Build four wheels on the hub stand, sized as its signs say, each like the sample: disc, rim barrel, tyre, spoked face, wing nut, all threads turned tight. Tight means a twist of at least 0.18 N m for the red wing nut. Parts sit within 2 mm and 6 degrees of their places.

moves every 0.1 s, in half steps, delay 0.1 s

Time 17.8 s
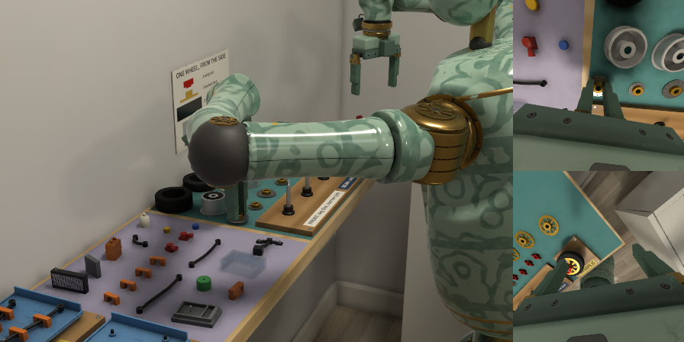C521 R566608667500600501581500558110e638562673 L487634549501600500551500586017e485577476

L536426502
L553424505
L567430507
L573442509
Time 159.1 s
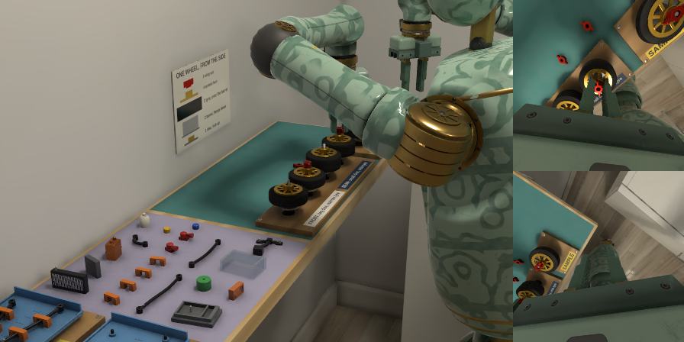C521 R587608662500600500594500535029e657571670 L540617615500600500600500500013e505560551

L496500500502624500500
L496500500502624500500
L494500501502624500500
L494500501502626500500
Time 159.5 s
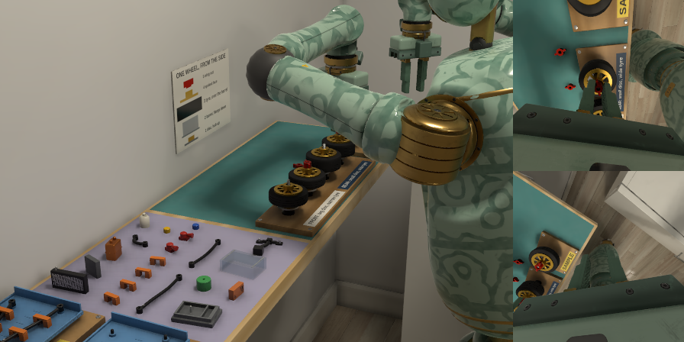C521 R588608662500600500594500535029e657571670 L541617615500600499565499424013e503570553

L492500501502624502500
L492502503504624502500e505556510
L492502503504624502500e505548508
L492502503504624502500e502526504
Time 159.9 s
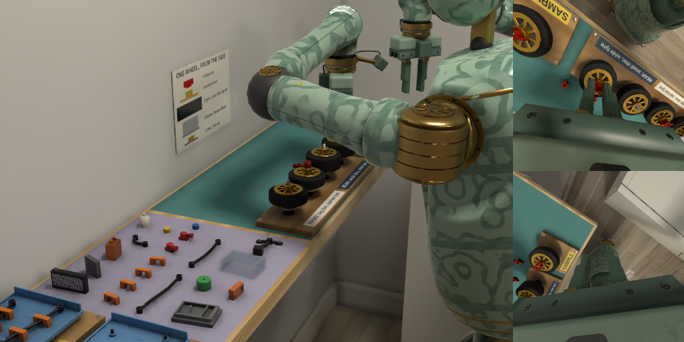C521 R588608662500600500594500535029e657571670 L541617615501600499481499402013e504580555

L492502503502624502500e500508500
L492502503502624502500e500504500
L492502503502616502500e500500500
L492502505502574502500e498498498
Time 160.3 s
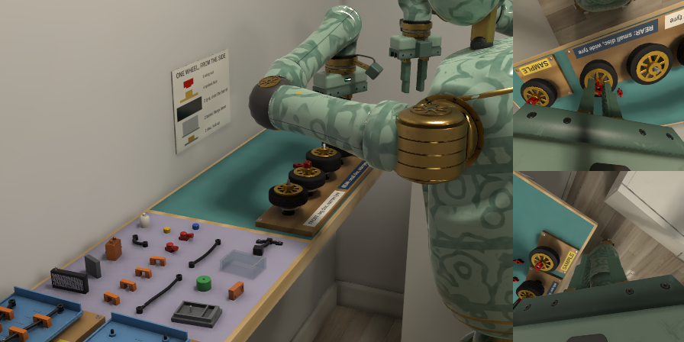C521 R587608662500600500594500535029e657571670 L541617615501600499412500453013e504583555

L492502505502530502500
hold
hold
L498500500500500500500
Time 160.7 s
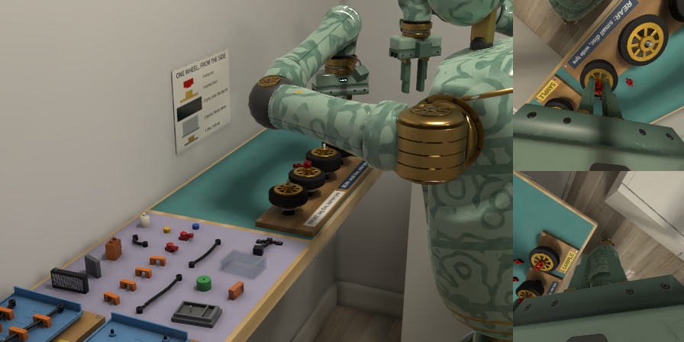C521 R587608662500600500594500535029e657571670 L541617615501600499401501485013e504583555

hold
hold
hold
L500500500
hold
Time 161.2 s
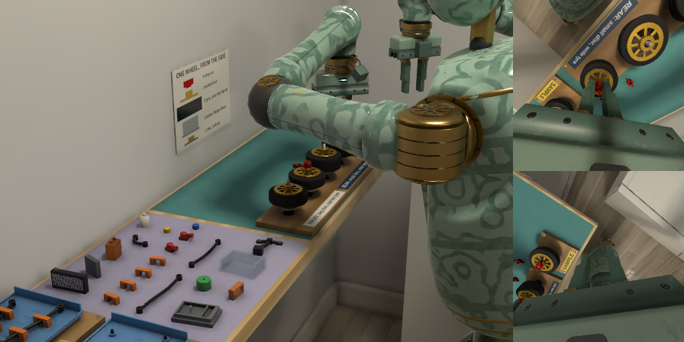C521 R587608662500600500594500535029e657571670 L541617615501600499401501485013e504583555

hold
hold
L500500500500500500517
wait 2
L501498510502490502500
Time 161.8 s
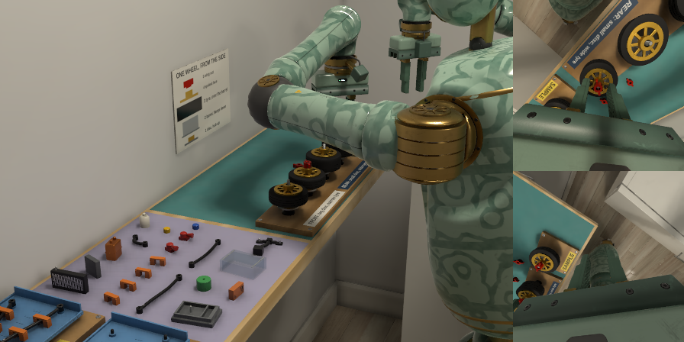C521 R587608662500600500594500535029e657571670 L541617615501600499401501485030e504583555

L503498526502476502500
L507498533500466502500
L511500529500464500500
L516498518500464500500
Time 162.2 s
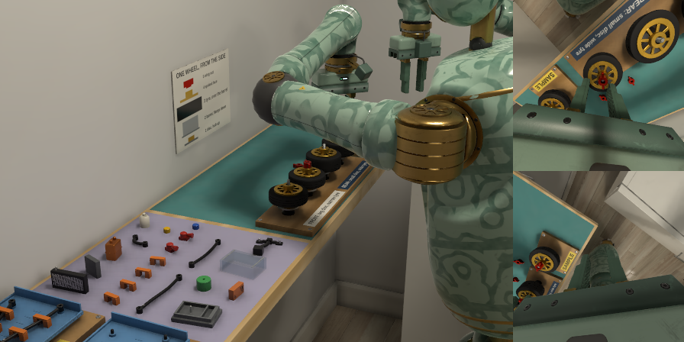C521 R587608662500600500594499535029e657571670 L542617620500600499405500468030e508580559

L521498510500464500500
L524498502500464500500
L525498491500464500500
L520498482500464500500
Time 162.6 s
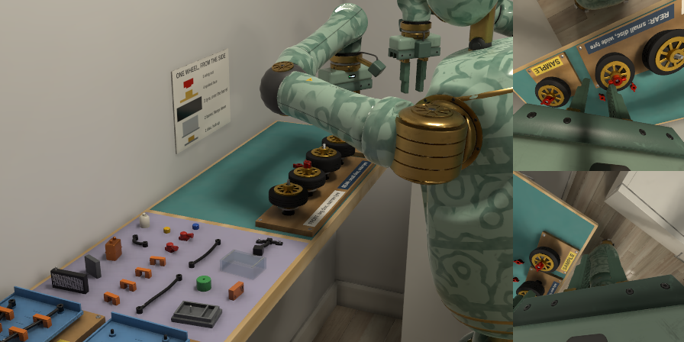C521 R587608662501600500594499535029e657571670 L545617622500600499415499447031e510577560

L519498474500464500500
L508498475500464500500
L498500478500464500500
L486500477500464498500
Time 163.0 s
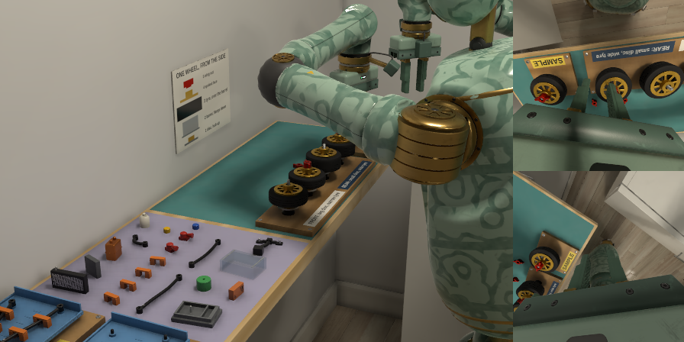C521 R587608662500600500594500535029e657571670 L548617619500600500432500427029e508573558

L476498480500464500500e480494480
L471498493498464500500
L464500504498464500500
L463500510498464500500
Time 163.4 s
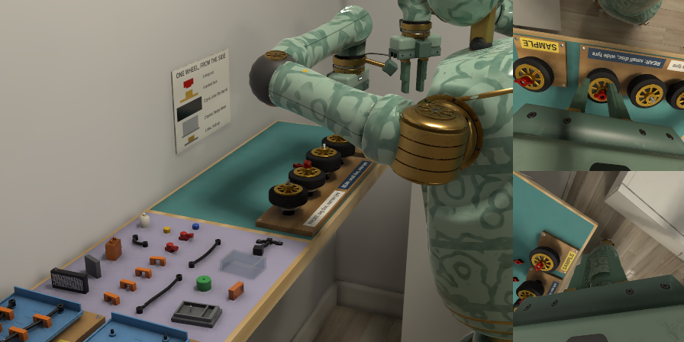C521 R587608662500600500594500535029e657571670 L544617615500600500453500412030e505571554

L461500514500466502500
L470498519500464502500
L480498522500464500500
L492500523500466500500
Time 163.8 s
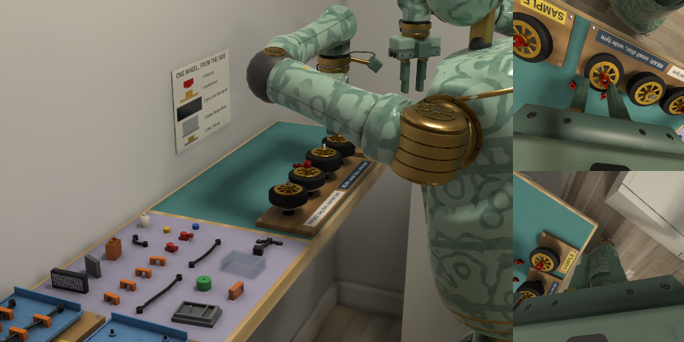C521 R587608662500600500594499535029e657571670 L537617618500600500478500402031e504569553

L500500522500466500500
L510500519500464500500
L520498514500464500500
L527498507500464500500
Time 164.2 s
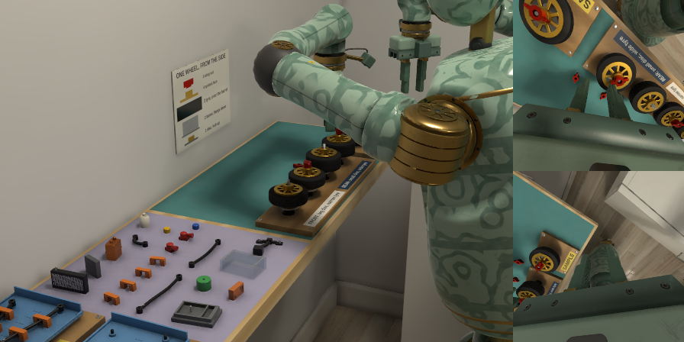C521 R587608662500600500594499535029e657571670 L536617623500600500504500400030e507567556

L530498501500464500500
L527498493500464500500
L519500486500466500500
L508498479500464500500
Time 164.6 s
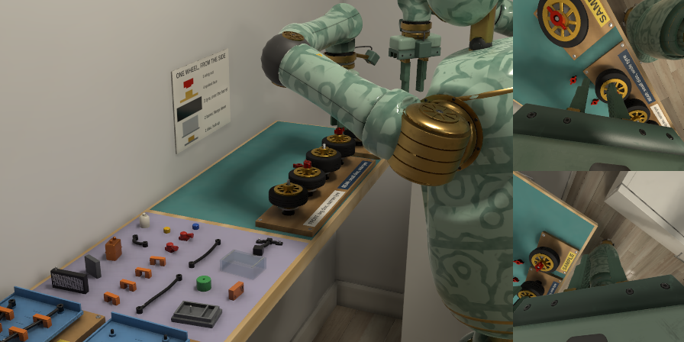C521 R587608662500600500594500535029e657571670 L541617623500600500529500404030e510564557

L503500474500464500500
L495498470500464500500
L483498470500464500500
L473498471500466500500
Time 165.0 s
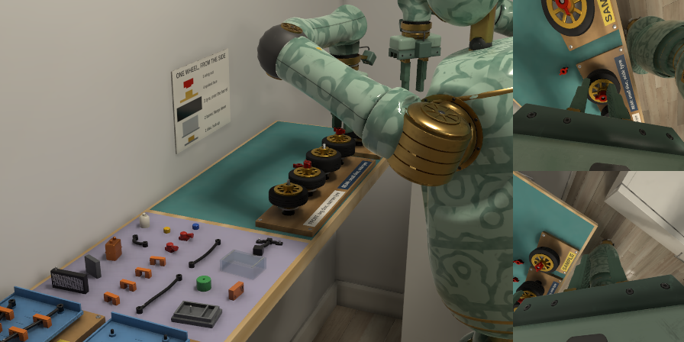C521 R587608662500600500594500535029e657571670 L542617619500600500553500415030e508560554

L467500473498466500500
L466500483498464500500
L471498493498464500500
L474498503500464500500
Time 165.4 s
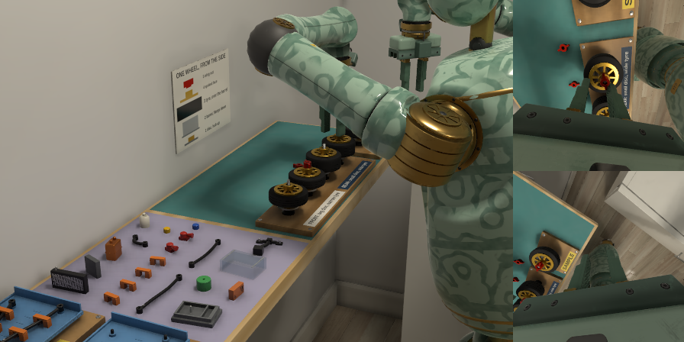C521 R587608662500600500594500535029e657571670 L536617614500600500573500432031e504556548

L479498510500464500500
L486498518500464500500
L498500524500464500500
L507500525500464500500
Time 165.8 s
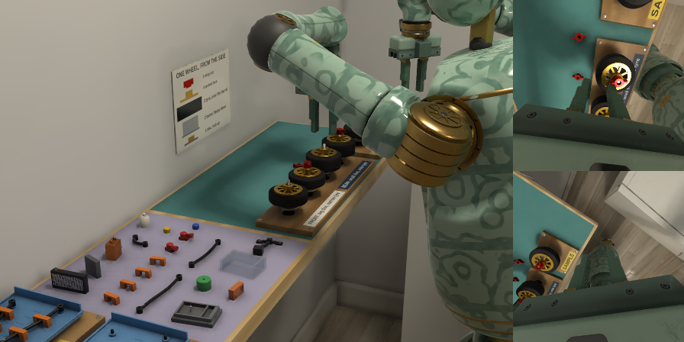C521 R587608662500600500594499535029e657571670 L531617616500600500588500453030e505555548

L512500523500466500500
L518500516500466500500
L521498508500464502500
L524498496500464500500
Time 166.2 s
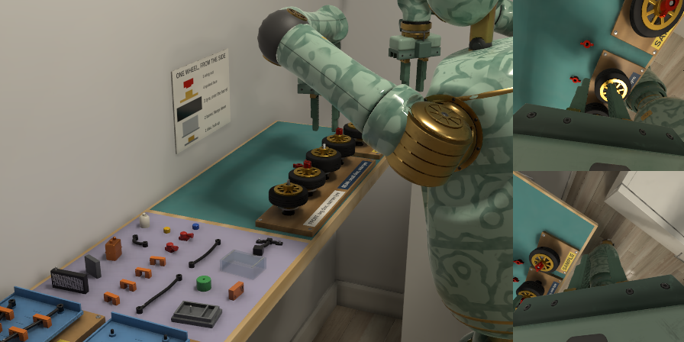C521 R587608662501600500594499535029e657571670 L533618620500600500597500477030e509553552

L525498487500464500500
L524500477500464500500
L519498468500464500500
L510498461500464498500
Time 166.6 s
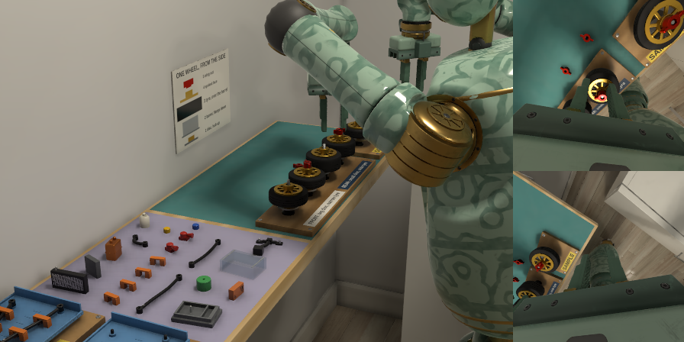C521 R587608662500600500594500535029e657571670 L538618619499600500600501504030e512548551

L504498459500466498500
L498500464498466500500
L491500471498464500500
L486500479498464500500
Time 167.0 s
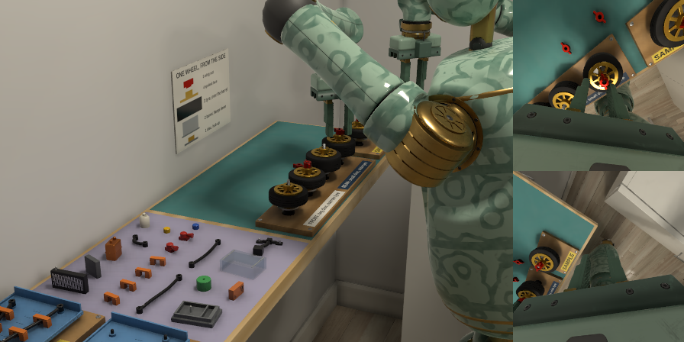C521 R587608662500600500594500535029e657571670 L539618611500600501596500529031e511543546

L480498486500464500500
L478498496500466500500e493500493
L477498508500464500500e494506499
L480500518498464500500e499510508
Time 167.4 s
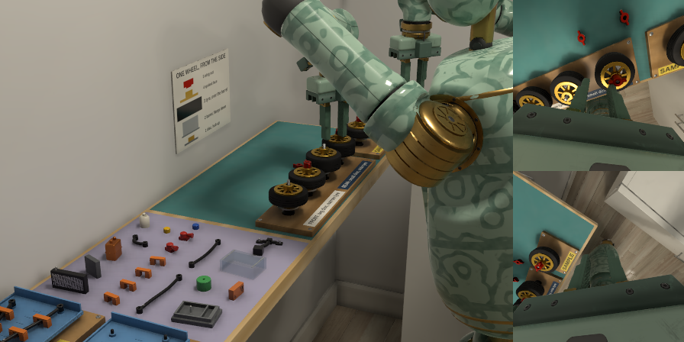C521 R587608662500600500594500535029e657571670 L535618608500600500585500553031e510540543

L482500524500464502500e502514516
L494500523500466502500e502516516
L504500520500464500500e504514516
L514498519500464500500e510508517
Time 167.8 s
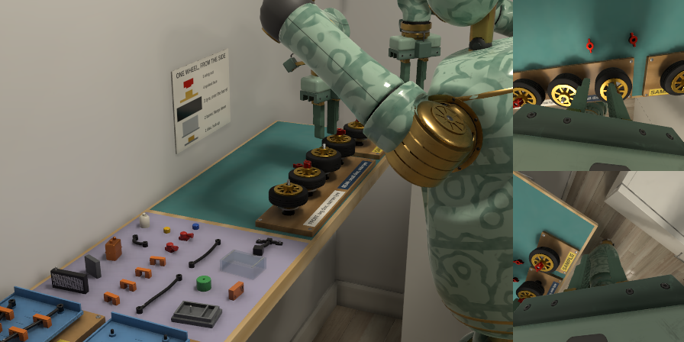C521 R587608662500600500594499535029e657571670 L532618612500600500566501575030e510544546

L524498516500464500500e513500513
L531500507502464500500e511498509
L536500496500464500500e513494507
L532498495500456500500e509496505
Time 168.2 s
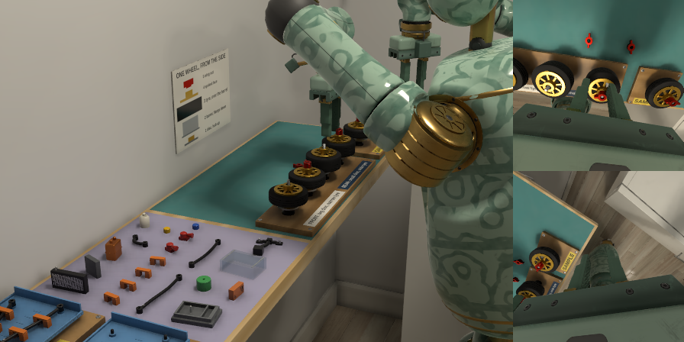C521 R587608662500600500594499535029e657571670 L536618615500600500544500590030e513544548

L520498502500442500500e511496507
L507498505500450500500
L500500502500474500500
hold
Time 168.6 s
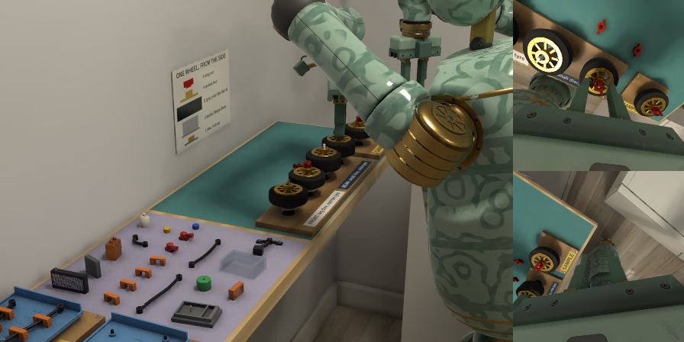C521 R587608662500600500594500535029e657571670 L540618615500600500514500599030e515543549

hold
L502498498500500500478
hold
L500500500
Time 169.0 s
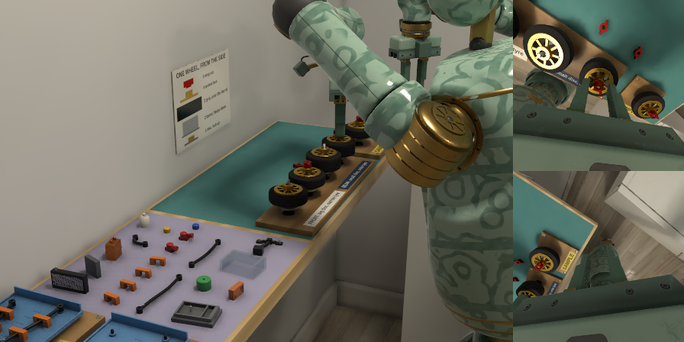C521 R587608662500600500594500535029e657571670 L540618615500600500510500599023e515542549

hold
hold
L500500500500526500500
L500500500500562500500
L498500500502588500500
